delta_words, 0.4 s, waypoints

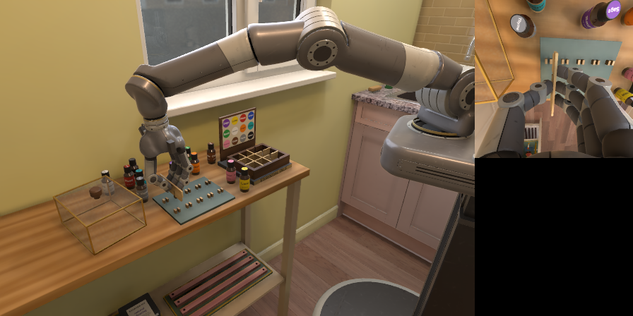R -191 457 747, 7 100 6, 76 -10 65, 0, tips 0 -12 175, 30 10 178, 0 10 177, -30 9 178. Base. Camera 543, 0 45 89, 100 1 0

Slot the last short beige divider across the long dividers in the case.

R right 55 up 53 away 51 tipaway 0t500517491i500490496m500492497r500491496
